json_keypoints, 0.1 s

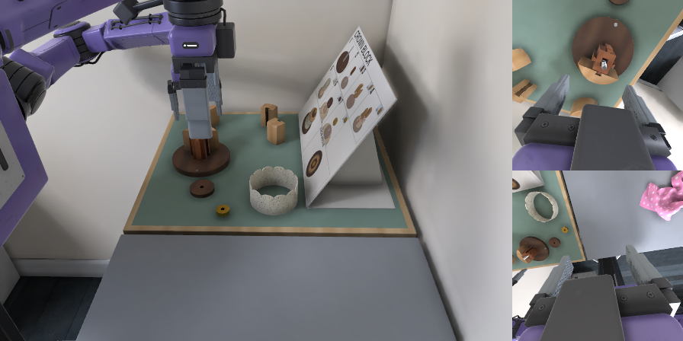R 489 16 343, 0 0 -100, 0 -100 0, 94. L 396 420 124, 1 0 -100, -98 -19 -1, 94. Base. Camera 582 -493 614, -4 80 -59, 100 3 -3
{"right": {"points": [488.9, 16.1, 462.9, 489.0, 73.3, 342.9, 488.7, -40.7, 342.8]}, "left": {"points": [394.9, 419.9, 243.7, 339.8, 408.8, 123.4, 451.7, 430.8, 124.1]}, "base": [0.0, 0.0, 0.000]}

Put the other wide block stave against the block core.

{"right": {"points": [488.9, 16.3, 462.9, 489.0, 73.4, 343.0, 488.7, -40.6, 342.9]}, "left": {"points": [393.3, 440.5, 248.5, 347.5, 406.3, 128.6, 439.6, 473.5, 128.4]}}
